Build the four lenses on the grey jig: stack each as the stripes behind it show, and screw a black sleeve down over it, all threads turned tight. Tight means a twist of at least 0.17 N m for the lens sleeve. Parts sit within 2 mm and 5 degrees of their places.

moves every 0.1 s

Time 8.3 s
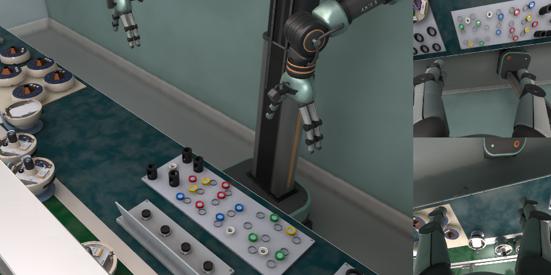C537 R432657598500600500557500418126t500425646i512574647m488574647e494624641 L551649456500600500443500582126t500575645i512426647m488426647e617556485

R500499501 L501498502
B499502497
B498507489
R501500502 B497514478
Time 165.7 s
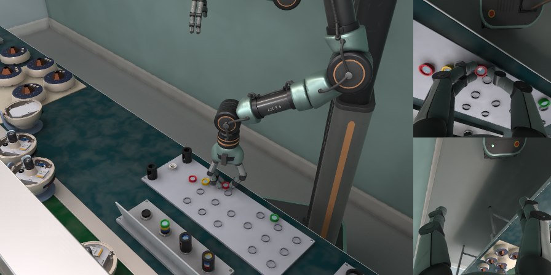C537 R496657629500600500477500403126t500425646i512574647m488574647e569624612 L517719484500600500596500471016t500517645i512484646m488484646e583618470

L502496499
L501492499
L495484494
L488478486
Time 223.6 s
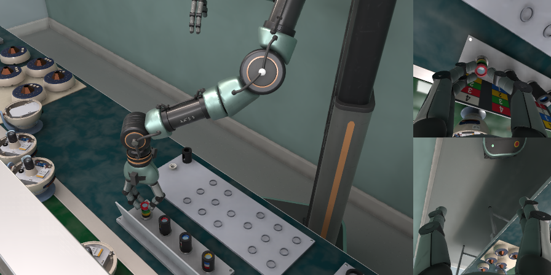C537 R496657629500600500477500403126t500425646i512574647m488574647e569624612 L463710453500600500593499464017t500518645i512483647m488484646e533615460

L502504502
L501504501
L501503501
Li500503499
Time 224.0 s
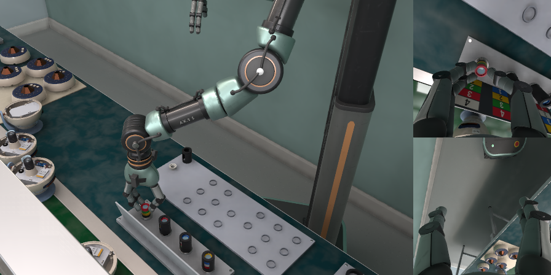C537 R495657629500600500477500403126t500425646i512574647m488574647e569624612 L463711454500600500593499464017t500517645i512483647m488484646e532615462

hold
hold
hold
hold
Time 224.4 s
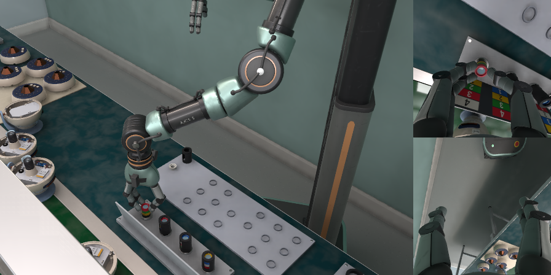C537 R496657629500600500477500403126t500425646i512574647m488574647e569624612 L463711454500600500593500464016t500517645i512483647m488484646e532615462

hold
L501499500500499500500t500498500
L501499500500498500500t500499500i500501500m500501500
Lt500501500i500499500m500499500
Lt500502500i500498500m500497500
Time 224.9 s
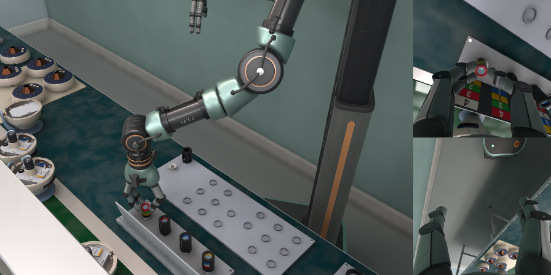C537 R496657629500600500477500403126t500425646i512574647m488574647e569624612 L463711454500600500594499466018t500518646i512483647m488484647e532615462

Lt500504500i500496500m500496500
L501498501t500505500i500495500m500495500
L501493502t500508500i500492500m500492500
L503488506m500493500
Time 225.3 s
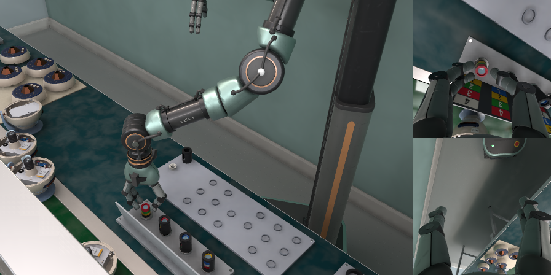C537 R495657629500600500477500403126t500425646i512574647m488574647e569624612 L463710454500600500594499466030t500525646i512477647m488477647e533615461

L507482518
L511478533
L516482548i500499500
L518491556500501500500
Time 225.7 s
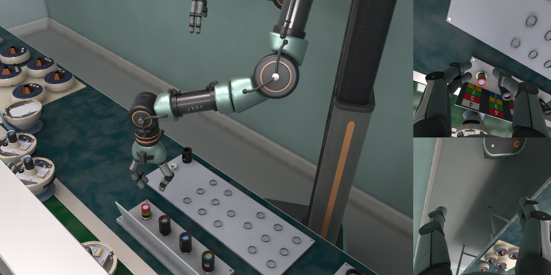C537 R496657629500600500477500403126t500425646i512574647m488574647e569624612 L467703469500600500594500466036t500528646i512474647m488474647e541618462

L519503561
L518513560
L518522559
L518527555
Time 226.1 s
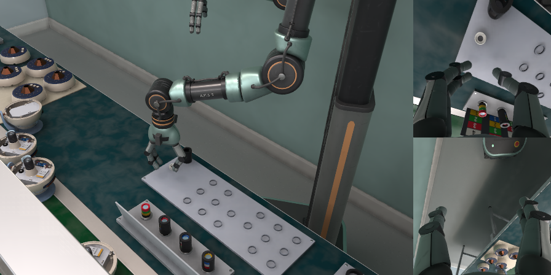C537 R495657629500600500477500403126t500425646i512574647m488574647e569624612 L474710494501600499594499465037t500528646i512474647m488474647e548624479

L514522541500501500500
L509514525
L504506511
hold
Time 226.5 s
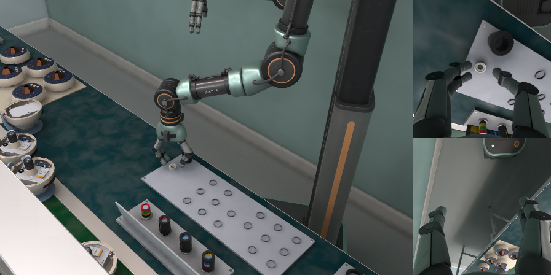C537 R496657629500600500477500403126t500425646i512574647m488574647e569624612 L477715503501600499593499464037t500528646i512474647m488474647e549625489

L500499500
hold
hold
hold
L501506500t500491500i500509500m500508500
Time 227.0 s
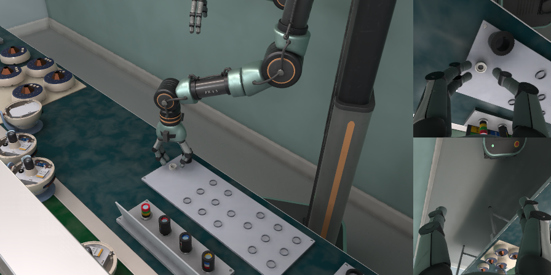C537 R496657629500600500477500403126t500425646i512574647m488574647e569624612 L477715503501600499593499464037t500528646i512474647m488474647e549625489

L501512500t500488500i500512500m500512500
L501511500t500498500i500501500m500501500
L501506500t500496499i500503499m500503499
L501502500t500498500i500501500m500501500
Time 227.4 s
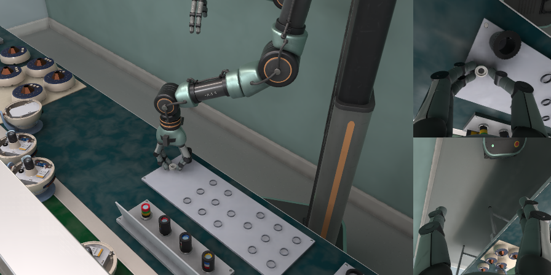C537 R496657629500600500477500403126t500425646i512574647m488574647e569624612 L477719503500600500593499464022t500520645i512481646m488481646e547625490

Lt500495499i500504500m500504500
hold
hold
L502501499
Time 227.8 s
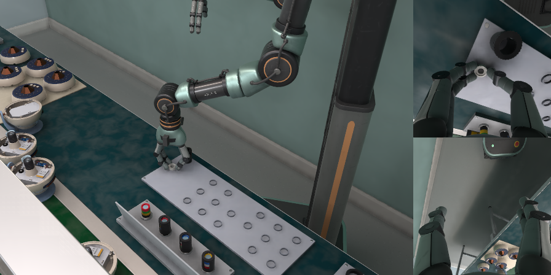C537 R496657629500600500477500403126t500425646i512574647m488574647e569624612 L477719503500600500593500464016t500517645i512483646m488483646e547625490

L502500499500500500500
L502497499
L502492499
L501484498
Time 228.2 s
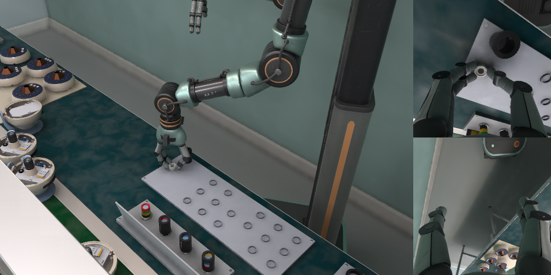C537 R495657629500600500477500403126t500425646i512574647m488574647e569624612 L477718503500600500593500464016t500517645i512483647m488483646e548625490

L500478494
L496475482
L491476467
L486482452
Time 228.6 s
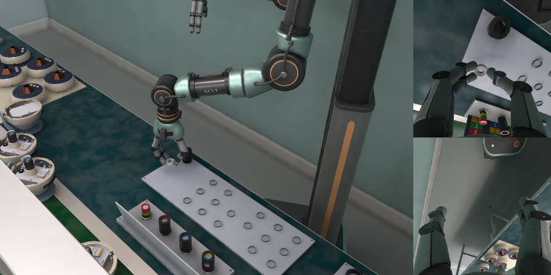C537 R496657629500600500477500403126t500425646i512574647m488574647e569624612 L475709496500600499593500464016t500517645i512483647m488483646e550624483

L483488442
L482495440
L482498440
L483500441
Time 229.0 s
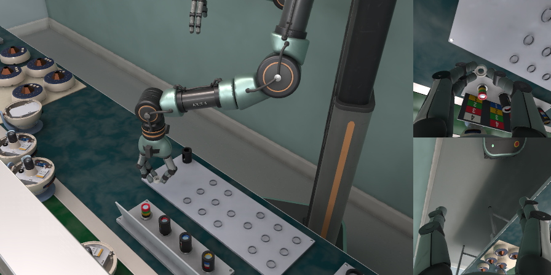C537 R495657629500600500477500403126t500425646i512574647m488574647e569624612 L468706472500600500593500464016t500517645i512483647m488483646e542619466

L485501446
L488501459
L493501474
L498500488
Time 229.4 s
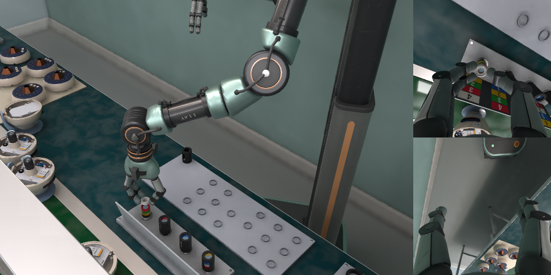C537 R495657629500600500477500403126t500425646i512574647m488574647e569624612 L463707454501600500593500464016t500517645i512483647m488483646e535615459

L500499496
hold
hold
hold
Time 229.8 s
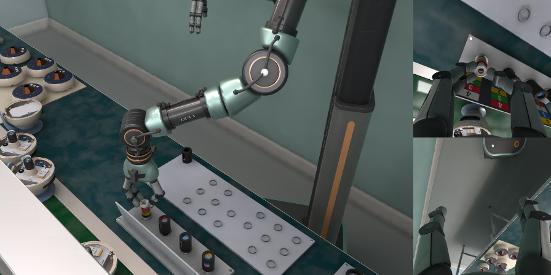C537 R496657629500600500477500403126t500425646i512574647m488574647e569624612 L463707453500600500593500464016t500517645i512483647m488483646e534614459

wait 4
L502499501
hold
L501499501
hold
hold
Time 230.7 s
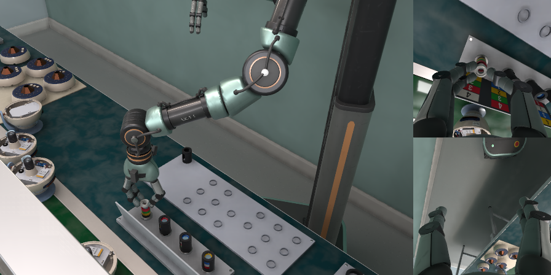C537 R496657629500600500477500403126t500425646i512574647m488574647e569624612 L463707453500600500593500464016t500517645i512483647m488483646e535614459

L502501501
L502503502
L502504502
L501504501
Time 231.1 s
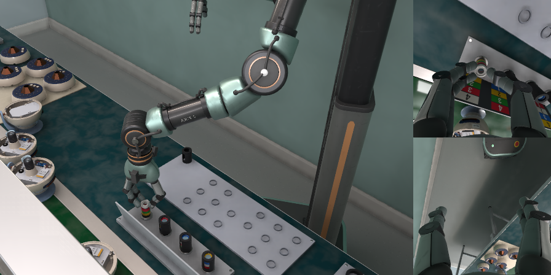C537 R496657629500600500477500403126t500425646i512574647m488574647e569624612 L463708454500600500593500464016t500517645i512483647m488483646e534615460

hold
L501501501
hold
hold
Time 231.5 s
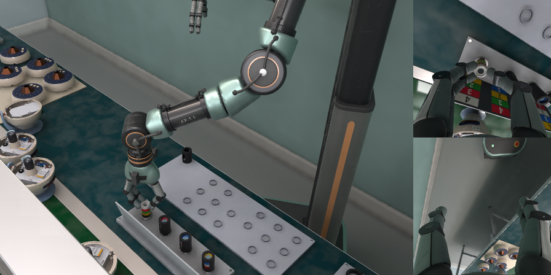C537 R496657629500600500477500403126t500425646i512574647m488574647e569624612 L463709454500600500593500464016t500517645i512483646m488483646e534615460

hold
L501499500500499500500t500499500
L501499500500498500500t500499500i500500501m500501500
Lt500502500i500498500m500498500
Lt500503500i500497500m500497500
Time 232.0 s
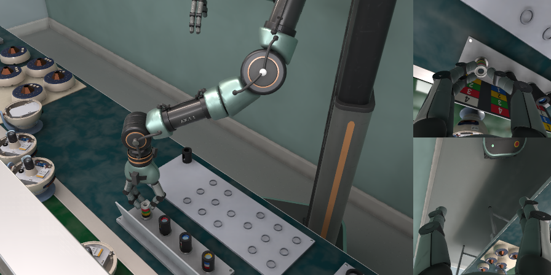C537 R496657629500600500477500403126t500425646i512574647m488574647e569624612 L463709454500600500594500466017t500517645i512483647m488483647e534615460

Lt500504500i500495500m500495500
L501498501t500508500i500492500m500492500
L501495501t500511500i500489500m500489500
L502492502500499500500
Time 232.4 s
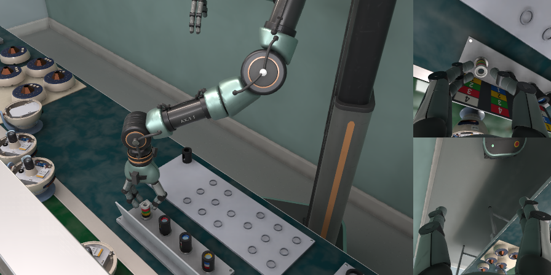C537 R495657629500600500477500403126t500425646i512574647m488574647e569624612 L463709454500600500594500466032t500525645i512476647m488476647e534615460

L504488507500495500500t500506500
L508487516500489500500
L514489531500479500500
L521494546500470500500
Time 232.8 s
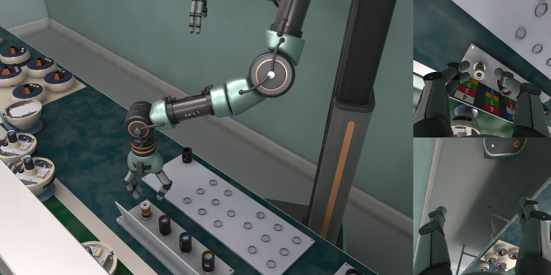C537 R495657629500600500477500403126t500425646i512574647m488574647e569624612 L466705460500600500598500482043t500531645i512470647m488470647e540616460

L524497555500465500500
L525499558500462500500
L526499560500460500500
L525499558500461500500
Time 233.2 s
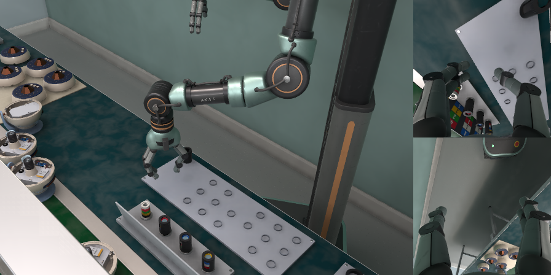C537 R496657629500600500477500403126t500425646i512574647m488574647e569624612 L475704484500600500594500533044t500531645i512470647m488470647e550622472

L526500559500461500500
L525501556500462500500
L522504550500466500500
L517507539500473500500
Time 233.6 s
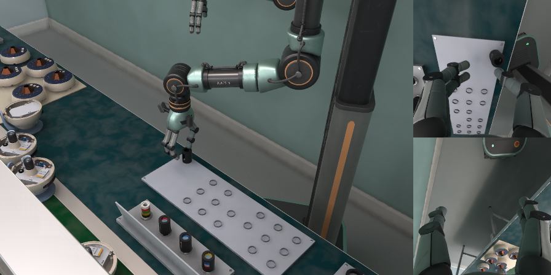C537 R496657629500600500477500403126t500425646i512574647m488574647e569624612 L485705507500600500564500577044t500531645i512470647m488470647e560625490

L511508524501483500500
L506506511501492500500
L502503502
hold
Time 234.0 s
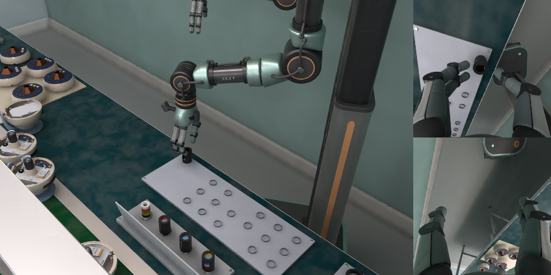C537 R496657629500600500477500403126t500425646i512574647m488574647e569624612 L488708514500600500551499586044t500531645i512470647m488470647e561625496

hold
hold
hold
hold
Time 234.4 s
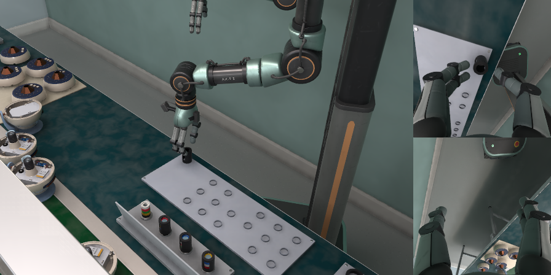C537 R496657629500600500477500403126t500425646i512574647m488574647e569624612 L488708514500600500551499586044t500531645i512470647m488470647e561625496

hold
L500500499
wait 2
L501499499
hold
L501500500t500496500i500505500m500504500
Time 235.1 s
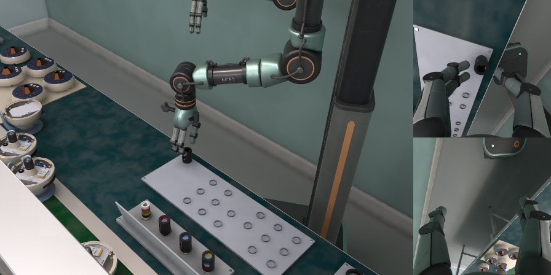C537 R496657629500600500477500403126t500425646i512574647m488574647e569624612 L488708513500600500551499586044t500531645i512470647m488470647e561625495

L501505500t500488500i500512500m500512500
L501510500i500512500
L501509500t500498499i500503499m500502499
L501506500t500494498i500506498m500506498
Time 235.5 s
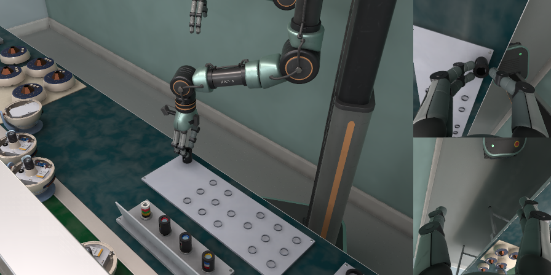C537 R496657629500600500477500403126t500425646i512574647m488574647e569624612 L488711513501600500551499586025t500521645i512480647m488479647e560625496

L501503500t500489496i500509497m500508497
Lt500487496i500510497m500510497
Lm500509498
hold
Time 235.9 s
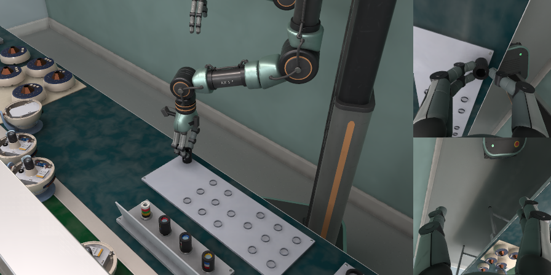C537 R496657629500600500477500403126t500425646i512574647m488574647e569624612 L488712513500600500551499586021t500519644i512481646m488481645e560625496

Li500509498
L500499498500499500500
L498496492500493500500
L493492483500485500500
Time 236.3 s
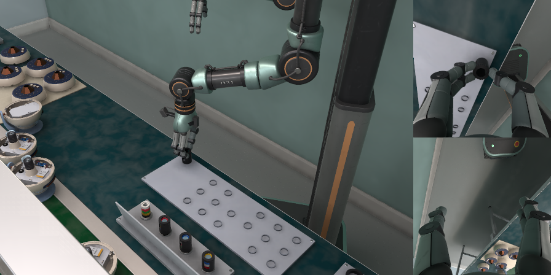C537 R496657629500600500477500403126t500425646i512574647m488574647e569624612 L487711511500600500546499589021t500520644i512482646m488481646e560625495

L487485468500471500500
L480479454500460500500
L477474446500452500500
L475472443500449500500
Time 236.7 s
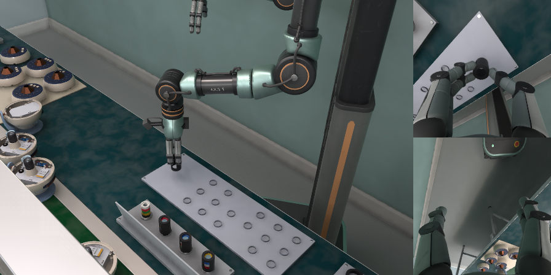C537 R496657629500600500477500403126t500425646i512574647m488574647e569624612 L479702492500600500488500599021t500520644i512482646m488481646e555624480

L475476442500448500500
L475483443500448500500
L476491444499448500500
L476496445499449500500
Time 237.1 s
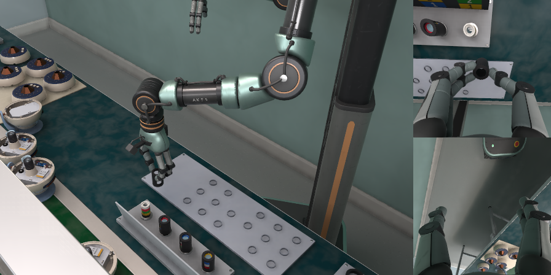C537 R496657629500600500477500403126t500425646i512574647m488574647e569624612 L468696468500600500424500565021t500520644i512482646m488481646e546618461

L480501452500456500500
L484503461500464501500
L491505476499477501500
L496504489499490500500
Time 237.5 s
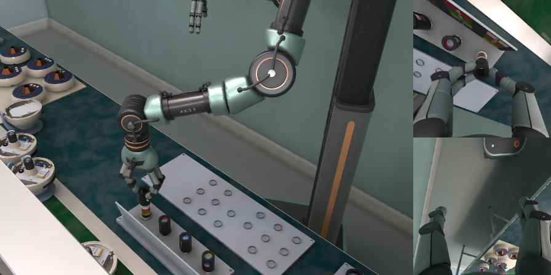C537 R495657629500600500477500403126t500425646i512574647m488574647e569624612 L462698454500600500403500526021t500520644i512482646m488481646e538613455

L500502498500497500500
hold
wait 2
L501499500
hold
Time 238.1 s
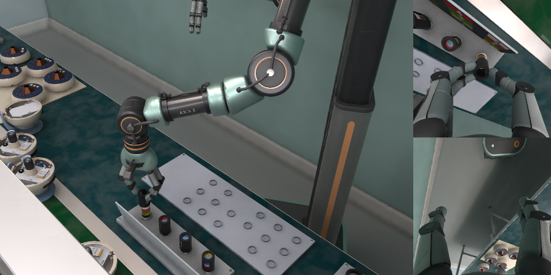C537 R496657629500600500477500403126t500425646i512574647m488574647e569624612 L462699454500600500403500525021t500520644i512482646m488481646e537613455

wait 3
L501498501
L501498502
hold
hold
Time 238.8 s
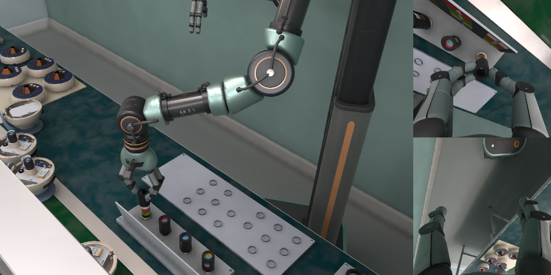C537 R495657629500600500477500403126t500425646i512574647m488574647e569624612 L462699454500600500403500525021t500520644i512482646m488481646e537613455

hold
L502499500
L502500500
L502502500
L502503501
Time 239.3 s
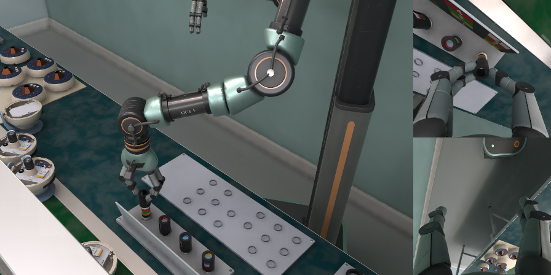C537 R496657629500600500477500403126t500425646i512574647m488574647e569624612 L462699454500600500403500525021t500520644i512482646m488481646e537613455

L501504501
L501504501
L501504500
L501504500
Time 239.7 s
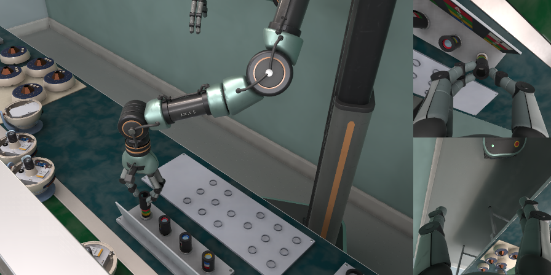C537 R495657629500600500477500403126t500425646i512574647m488574647e569624612 L462701454500600501403500525021t500520644i512482646m488481646e536614456

L501504500
L501504500
L501504500
L501504501
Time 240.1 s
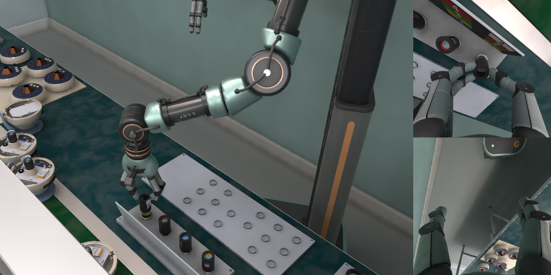C537 R496657629500600500477500403126t500425646i512574647m488574647e569624612 L462704454500600500403500525021t500520644i512482646m488481646e536614458

L501504501
L501504501
L501504500
L500504500
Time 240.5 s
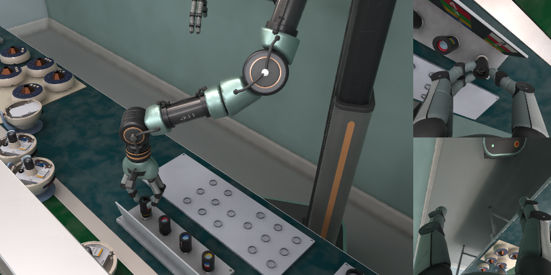C537 R496657629500600500477500403126t500425646i512574647m488574647e569624612 L462706454500600500403500525021t500520644i512482646m488481646e535614459

L500504501
L501504501
L501504500
L501504500
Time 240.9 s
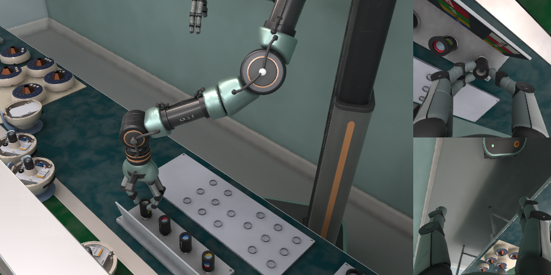C537 R496657629500600500477500403126t500425646i512574647m488574647e569624612 L462708454500600500403500525021t500520644i512482646m488481646e533614460

L501503500
L501499500
hold
L501499501
